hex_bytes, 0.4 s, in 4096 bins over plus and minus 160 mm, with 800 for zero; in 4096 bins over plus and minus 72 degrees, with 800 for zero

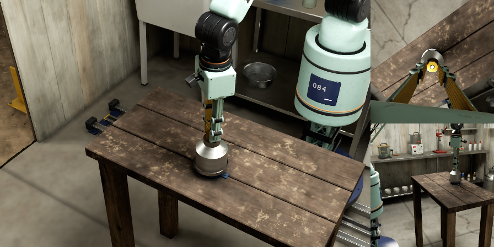R 78 956 1122, 0 100 0, -28 0 96, 36. Camera 1124, 0 64 77, 100 0 0

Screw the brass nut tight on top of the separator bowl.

7F57FC8028007FDBE3DDF
